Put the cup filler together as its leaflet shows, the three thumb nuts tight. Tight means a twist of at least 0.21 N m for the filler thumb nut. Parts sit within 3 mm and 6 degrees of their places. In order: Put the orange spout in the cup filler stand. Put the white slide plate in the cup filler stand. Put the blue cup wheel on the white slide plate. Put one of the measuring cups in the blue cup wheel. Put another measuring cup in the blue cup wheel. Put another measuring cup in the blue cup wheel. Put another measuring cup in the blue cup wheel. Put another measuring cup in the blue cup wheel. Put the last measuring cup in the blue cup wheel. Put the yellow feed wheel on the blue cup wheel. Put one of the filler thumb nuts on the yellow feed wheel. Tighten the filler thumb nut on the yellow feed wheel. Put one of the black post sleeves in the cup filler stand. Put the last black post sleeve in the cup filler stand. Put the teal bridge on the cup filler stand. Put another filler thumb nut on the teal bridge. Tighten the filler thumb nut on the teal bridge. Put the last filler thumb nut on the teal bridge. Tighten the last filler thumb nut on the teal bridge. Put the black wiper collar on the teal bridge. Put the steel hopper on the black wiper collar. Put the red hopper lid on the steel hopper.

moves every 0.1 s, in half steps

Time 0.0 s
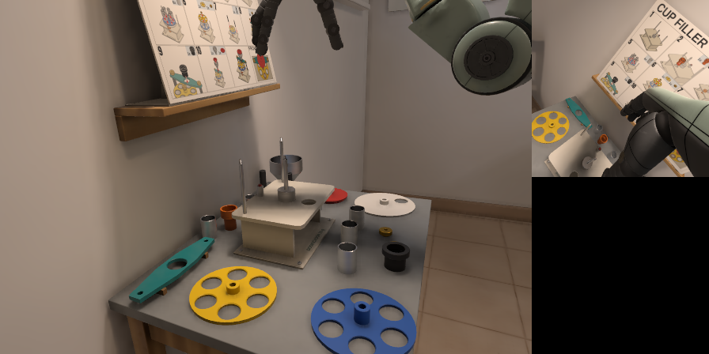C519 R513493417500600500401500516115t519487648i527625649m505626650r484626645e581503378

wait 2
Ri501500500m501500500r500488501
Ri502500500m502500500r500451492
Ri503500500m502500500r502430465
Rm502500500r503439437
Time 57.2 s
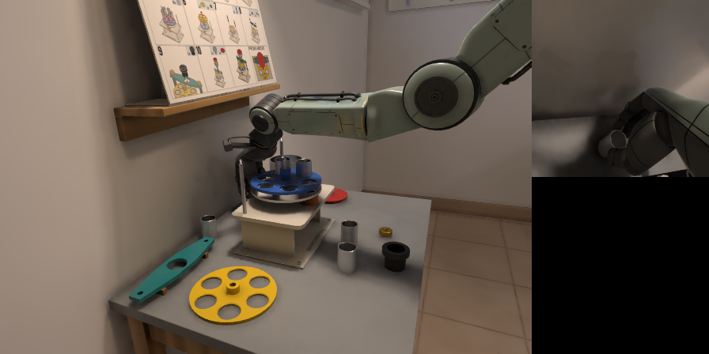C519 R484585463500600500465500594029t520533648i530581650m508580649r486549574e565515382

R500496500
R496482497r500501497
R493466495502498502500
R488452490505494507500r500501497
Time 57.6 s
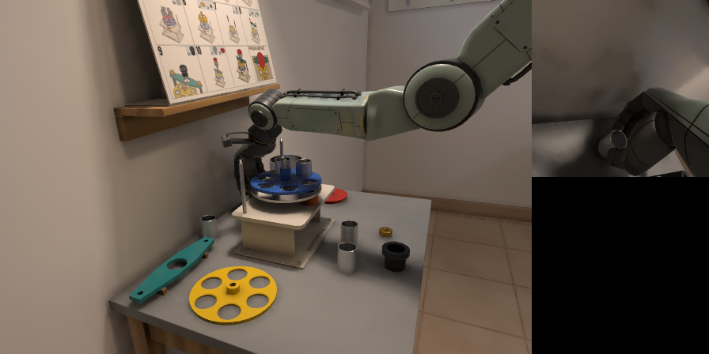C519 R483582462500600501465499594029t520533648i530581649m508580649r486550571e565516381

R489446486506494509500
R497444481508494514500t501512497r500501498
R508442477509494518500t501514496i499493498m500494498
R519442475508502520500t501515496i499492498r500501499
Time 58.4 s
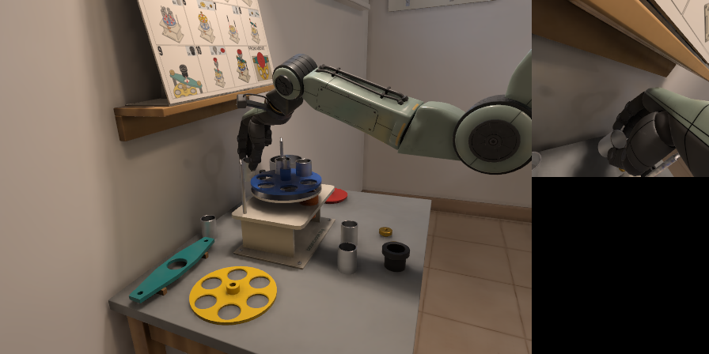C519 R486557453478597513470481594028t520534648i530581649m508580649r486552567e579529367

R529448446500514502500
R526454448498508498500
R522462451495504495500
R515470456492500490500
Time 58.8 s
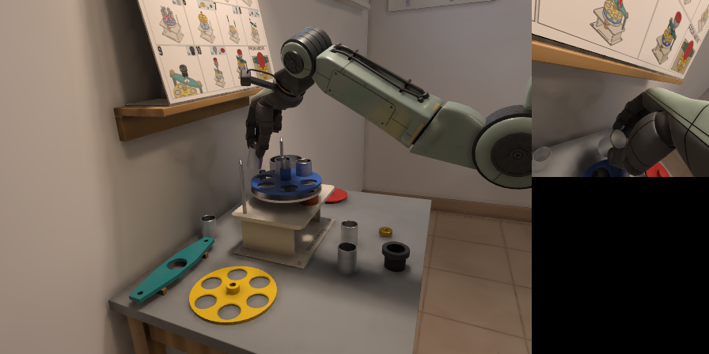C519 R492545440477596514479481596028t520534648i530581649m508580649r486552567e581532362

R508478459490496486500
R506490467489492482500
R505502476490490480500
R502514490490490480500
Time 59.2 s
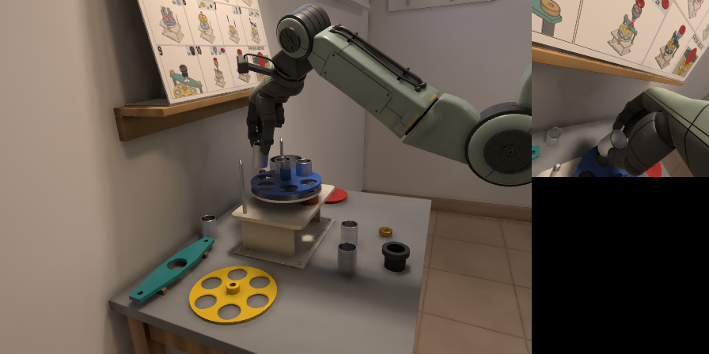C519 R494542433487599507474490596028t520534648i530581649m508580649r486552567e578530362

R502520502489488482500
R498518510492490486500
R498514510496494491500
R499508506
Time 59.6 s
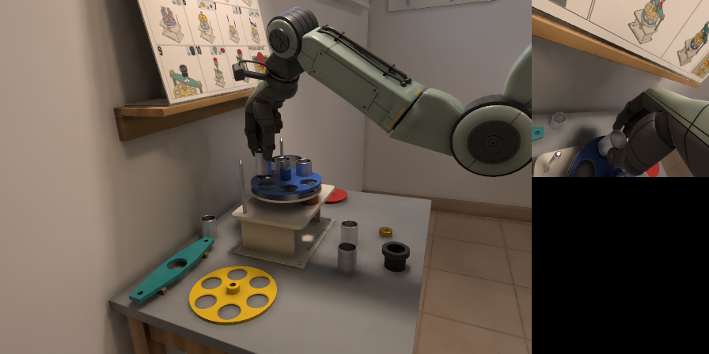C519 R494547433500600500465500594028t520534648i530581649m508580649r486552567e575528366

hold
hold
hold
R500502500502500498500
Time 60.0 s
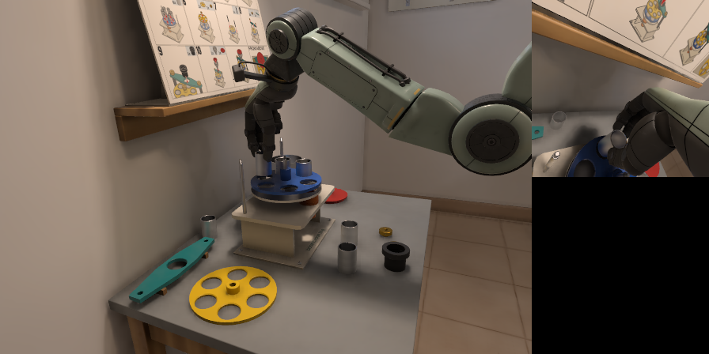C519 R494547433500600500465500594028t520534648i530581649m508580649r486552567e575528366

R500504498
R500506498502500498500
R500510498504500499500
R500518498502500498500
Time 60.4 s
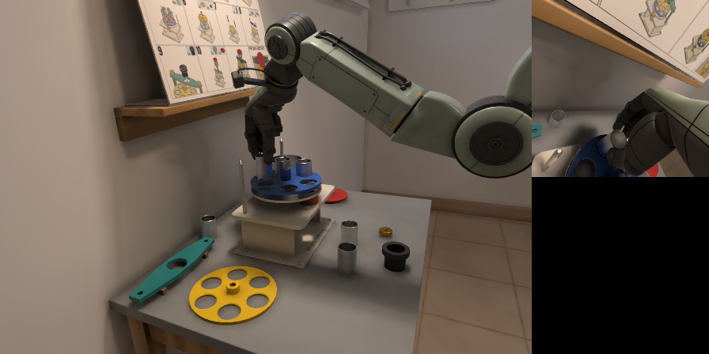C519 R495549433501600503465498594028t520534648i530581649m508580649r486552567e575529365

R500522500
R500522500
R500520500
R500512500
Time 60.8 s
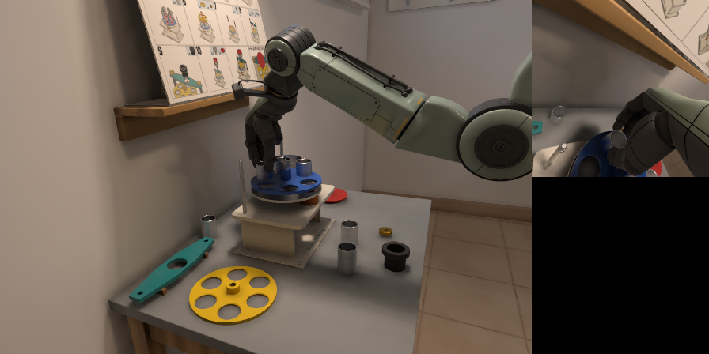C519 R494554433502600502465498594028t520534648i530581649m508580649r486552567e576529364

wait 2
Rt500511497i499493499m500494498
Rt500504499i500498499m500498499
Rt500499500i500501500m500501500
hold
Rt500499500i500501500m500501500
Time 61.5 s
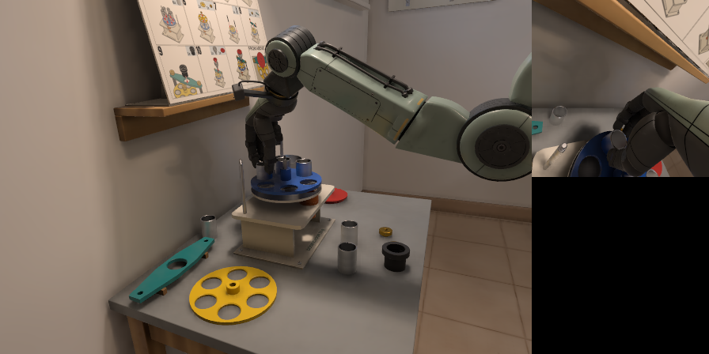C519 R495554433501600502465498594032t519531648i531583650m508582650r486552567e576529364

Ri500501500m500501500
R500498500t500499500i500501500m500501500
R500484500m500501500
R500468498
R510456492500504500500
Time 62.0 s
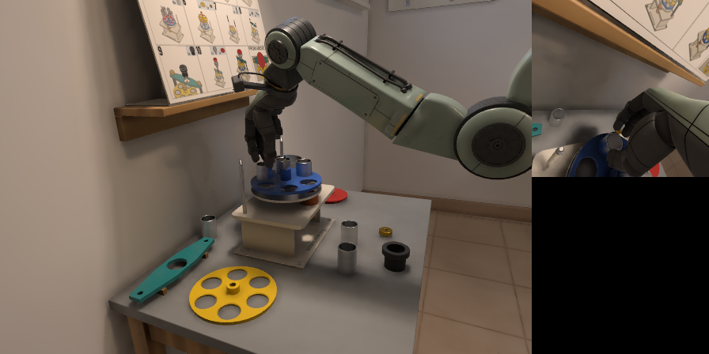C519 R495549433501600502466498594033t519531648i531583650m508583650r486552567e576529364

R523452484500510500500t500497500i500502500m500502500r500498505
R543458478500516500500t500495500i500503500m500504500r500497508
R562468475500522500500r500497508
R579486472498526500500r500499506
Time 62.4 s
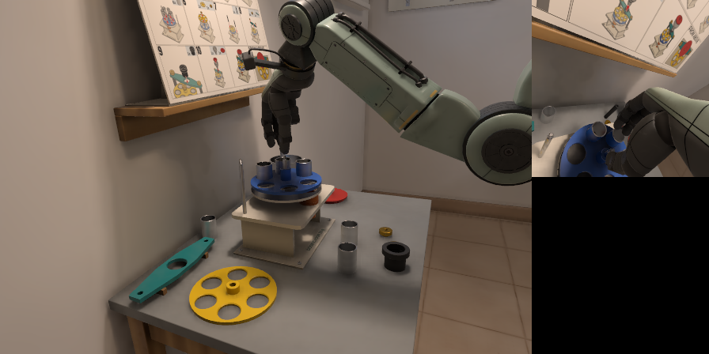C519 R505541428500600503479497598041t519526648i531586650m508586650r486549575e577530362

R591502471498528500500r500500505
R595524469498526500500
R592542469498526498500r500500502
R583560471498526498500
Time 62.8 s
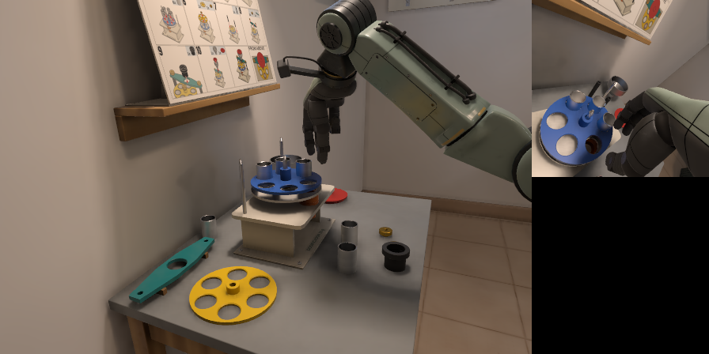C519 R525547421500600502498498600042t519526648i531586650m508587650r486549579e590537355

R572574475498522500500
R557588480498518500500
R540596485500516500500
R525594488500514500500
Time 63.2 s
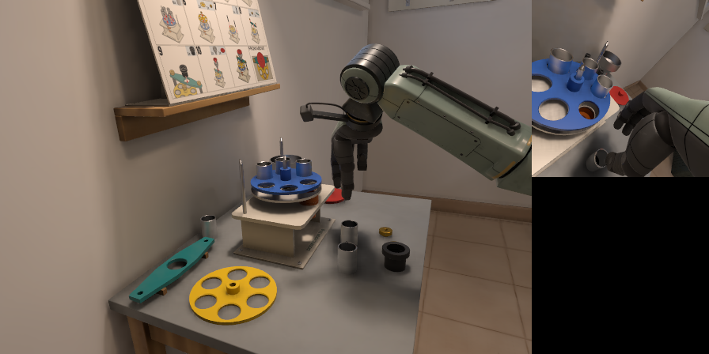C519 R536567417500600501512499599042t519526648i531586650m508587650r486549580e605541346

R516586489498510500500
R510566492498506500500
R505544495500504500500
R502520498
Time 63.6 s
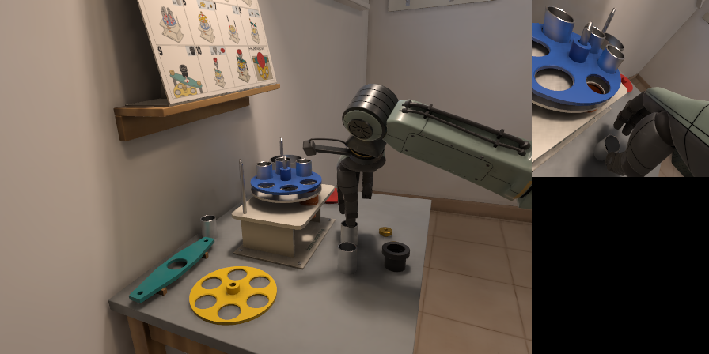C519 R538580415500600500517500599042t519526648i531586650m508587650r486549580e610541343

hold
hold
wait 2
R500510500
R500520500t500501500i500499500m500499500
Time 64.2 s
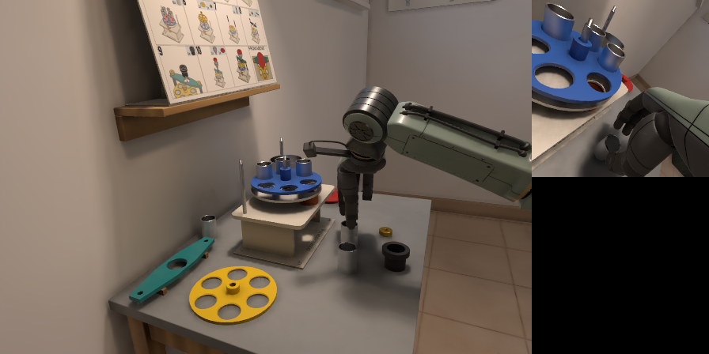C519 R538580415500600500517500599042t519526648i531586650m508587650r486549580e610541343

R500524498t500504500i500496500m500495500
R500520498t500508500i500493500m500492500
R500512500t500509500i500491500m500495500
Rt500503500i500496500m500495500
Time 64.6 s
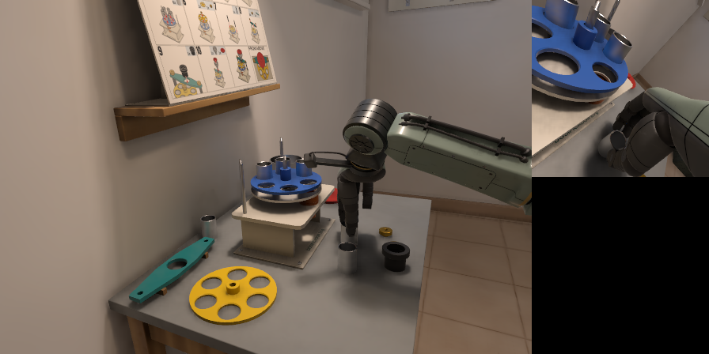C519 R538585415500600500516500599030t519531649i531581650m508580650r486549580e611542342

Ri499500500m500499500
Rt501508498i499498499m500496499r500500498
Rt502515496i499494498m500494497r500500496
Rt502517496i499493498m500493497
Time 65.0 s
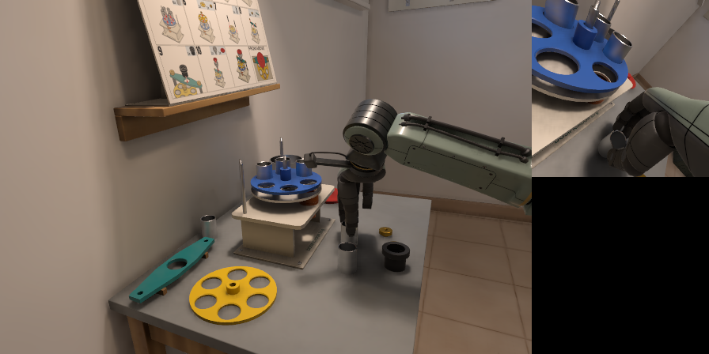C519 R538585415500600500517500599029t519532648i530580650m508579650r486549578e611542342

Ri499491498m500491497r500500496
Rt501516496r500500497
Rr500500497
Ri499492498m500492497r500501497
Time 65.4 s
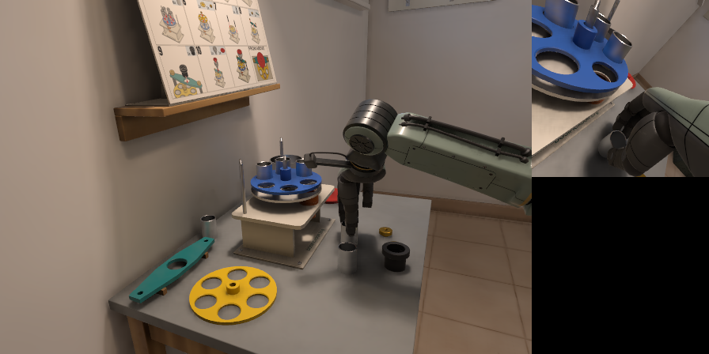C519 R538585415500600500516500599028t520533648i530580650m508579650r486549573e611542342

R500496500
R498482500500498500500r500501497
R496462497500494500500
R494438491500484500500r500501497
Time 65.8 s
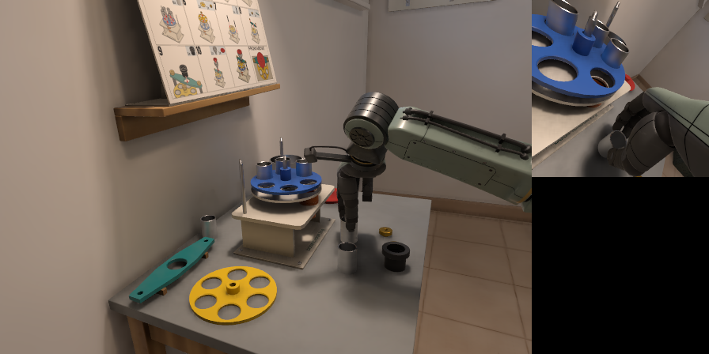C519 R538580415500600500514500599028t520533648i531580650m508579649r486550570e611542342

R491418482500472500500
R484406479500460500500
R476404477498452500500
R467410479498446500500
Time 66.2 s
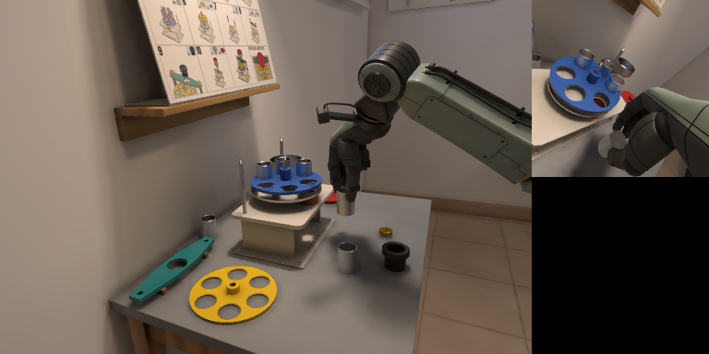C519 R535563411500600500491500600028t520533648i531580650m508579649r486551568e610541343

R460418484500444500500
R451432493500446500500
R441444501498446500500
R431460511498446500500
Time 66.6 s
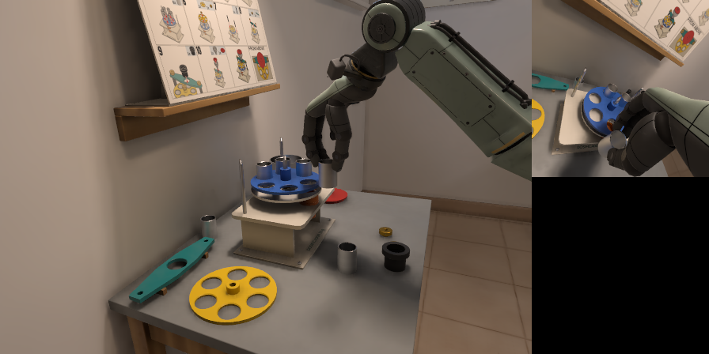C519 R526547408500600500451500587028t520533648i531580650m508579649r486551568e601540349

R423476520500446502500
R417492527500446502500
R418502533500446502500
R424512536500450502500
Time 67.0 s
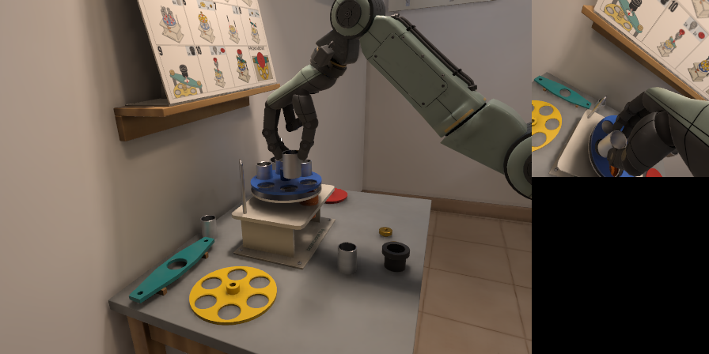C519 R506542414501600500417501555028t520533648i531580650m508579650r486551568e589535360

R436518537499460504500
R456522530499472504500
R474520519500482502500
R488514510
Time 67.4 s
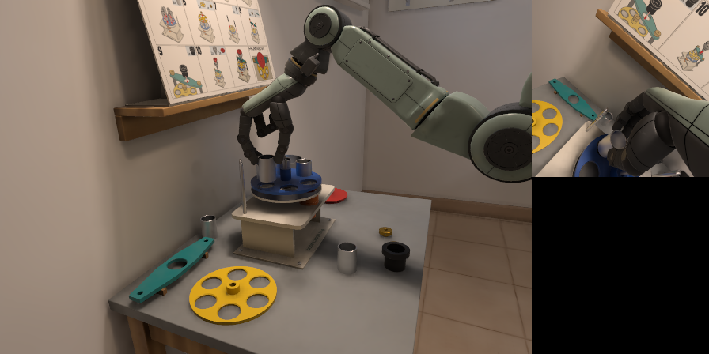C519 R496546420500600500406500534028t520533648i531580650m508579650r486551568e583531367

hold
hold
hold
R500504500502500502500
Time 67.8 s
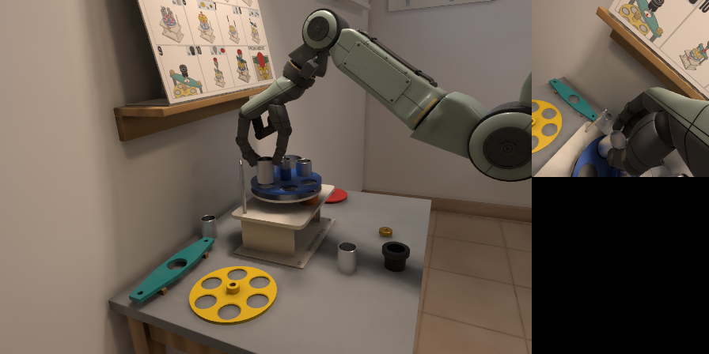C519 R495547421500600500406500534028t520533648i531580650m508579650r486551568e583531367

R500510500
R502518498
R502526498
R500526500
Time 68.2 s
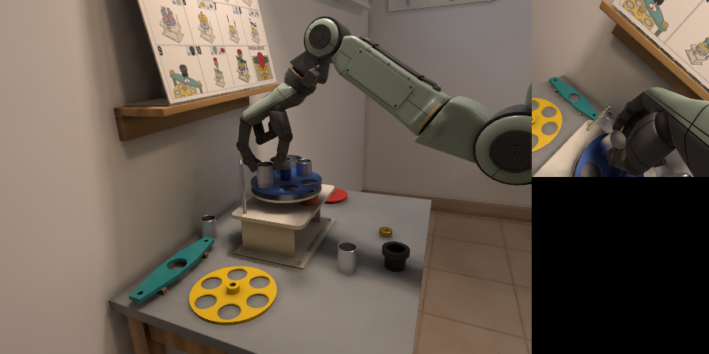C519 R495551421499600501406499533028t520533648i531580650m508579649r486551568e585532366

R500520500
R500510500
hold
hold
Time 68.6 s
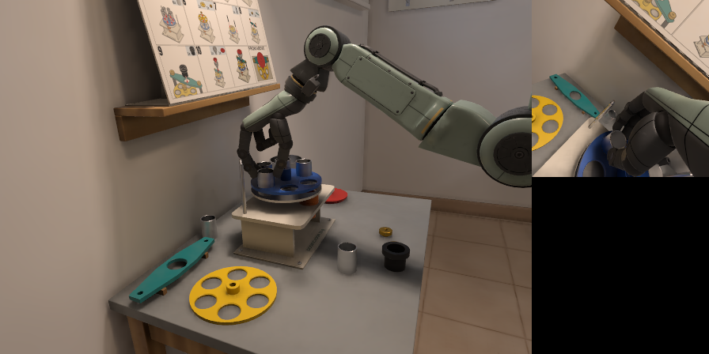C519 R495554421499600501406499534028t520533648i531580650m508579649r486551568e586533365

Rt501512497i500494499m500494498r500501499
Rt500504499i500498499m500498499r500501500
Rt500499500i500501500m500501500r500499500
Rr500499501
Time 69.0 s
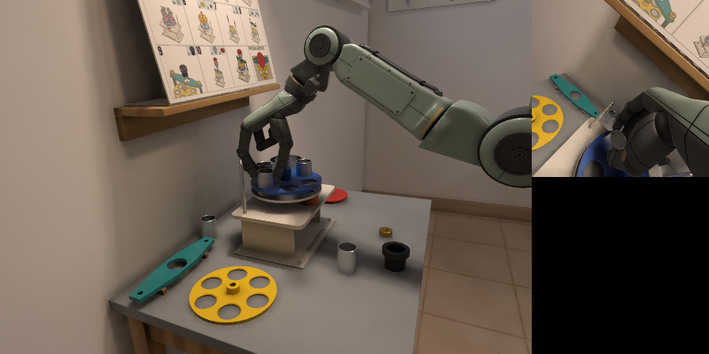C519 R495553421499600501406499534031t519531648i531581650m508580650r486551568e586533365

Rt500499500i499501500m500501500
Ri500501500m500501500
Rt500499500i500502500m500502500
Rt500499500
R500498500
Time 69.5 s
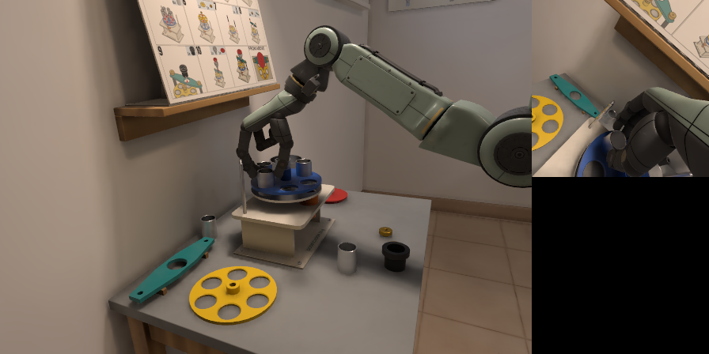C519 R495553421499600501406499534034t519530648i531583650m508582650r486551568e586533365

R500484500m500501500r500499504
R502468498500498500500t500498500i500501500m500502500r500499506
R514462490500494500500t500496500i500503500m500504500r500499507
R530466479500490500500r500499507
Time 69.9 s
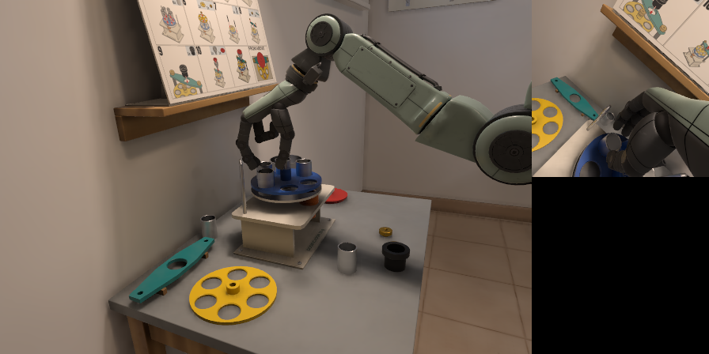C519 R496549420499600501405498532036t519529648i531584650m508584650r486549573e585532366

R547480466500482500500r500499505
R558496454500476500500
R567518446498472498500r500500502
R572538441498468498500
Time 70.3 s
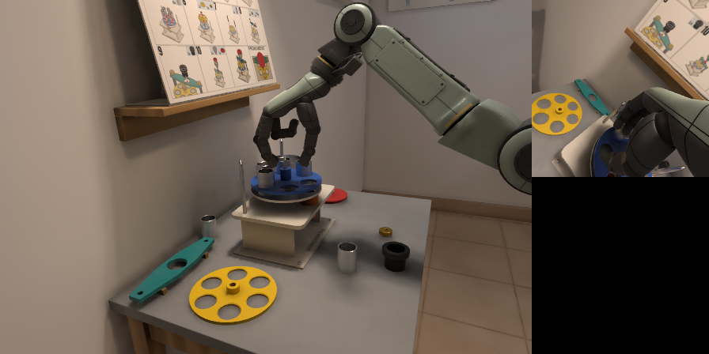C519 R509547411498600501401498515041t519526648i531586650m508587650r487548579e593536361

R571554440498466498500
R568566444498468498500
R562576451498470498500
R557582460498470498500
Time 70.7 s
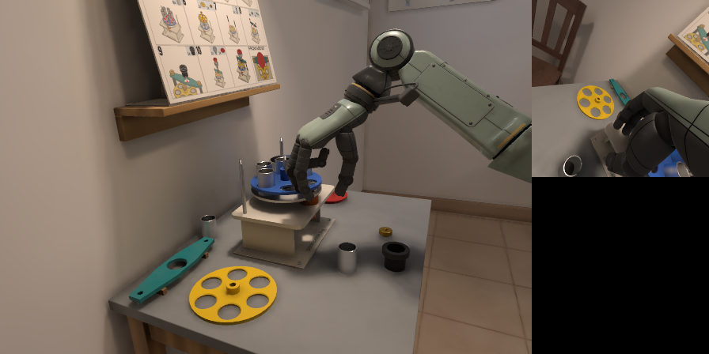C519 R522558400499600501400499494042t519526648i531586650m508587650r486549580e607541350

R545584468498474498500
R533580476498480500500
R521562484500486500500
R512540492500492498500
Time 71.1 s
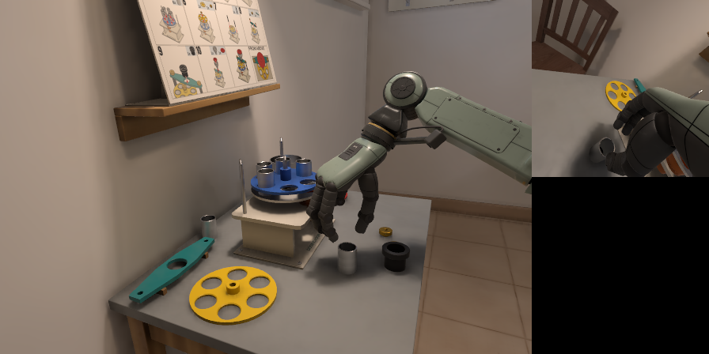C519 R531576393499600500403499476042t519526648i531586650m508587650r486549580e614542343

R505520497500496498500
hold
R500500500
hold
R500502500
